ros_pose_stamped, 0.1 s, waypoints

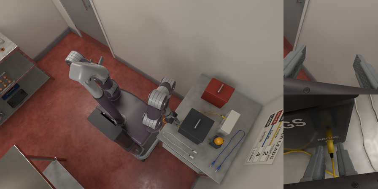R 218 -305 69, 1 -65 -76, -100 -2 1, 26. L 204 489 355, 83 50 -25, 56 -78 28, 94. Base. Camera -132 -384 1451, 26 32 -91, 61 -78 -10
right_pose: {position: {x: 0.2184, y: -0.3045, z: 0.0694}, orientation: {x: 0.672, y: -0.654, z: 0.245, w: 0.247}}
right_gripper: {position: 0.0257}
left_pose: {position: {x: 0.2041, y: 0.4891, z: 0.3549}, orientation: {x: -0.723, y: -0.324, z: -0.605, w: 0.077}}
left_gripper: {position: 0.0940}
base: {forward: 0.0000, left: 0.0000, turn_left: 0.000}

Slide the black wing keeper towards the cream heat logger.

right_pose: {position: {x: 0.2189, y: -0.2982, z: 0.1054}, orientation: {x: 0.669, y: -0.654, z: 0.248, w: 0.250}}
right_gripper: {position: 0.0301}
left_pose: {position: {x: 0.2045, y: 0.4896, z: 0.3547}, orientation: {x: -0.723, y: -0.324, z: -0.606, w: 0.077}}
base: {forward: -0.0001, left: 0.0000, turn_left: 0.000}
